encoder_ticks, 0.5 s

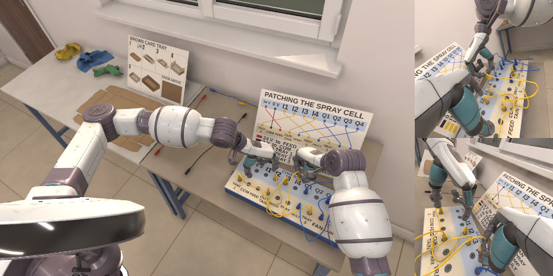R joints 69 43 -36 99 73 -74 -7, 740 -185 125, -16 12 -98, 71 71 -3, 0, tips 24 44 134, 28 65 136, 9 55 79. L joints 102 37 -86 110 63 -54 35, 676 -61 145, -10 -10 -99, -71 70 0, 49, tips 21 -10 153, 21 -105 155, 9 -55 93. Torso joints 423. Base. Camera 165 -299 1084, 46 43 -78, 54 -83 -14
2833,2533,1640,3170,2881,1201,1969,0,24,44,134,28,65,136,9,55,79,3214,2464,1074,3297,2764,1434,2446,49,21,-10,153,21,-105,155,9,-55,93,423,0,0,2048

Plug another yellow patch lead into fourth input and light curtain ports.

2811,2549,1632,3188,2878,1227,1972,0,24,50,132,29,60,133,9,55,79,3216,2464,1075,3298,2764,1433,2446,49,21,-11,153,21,-105,155,9,-55,93,422,0,0,2048
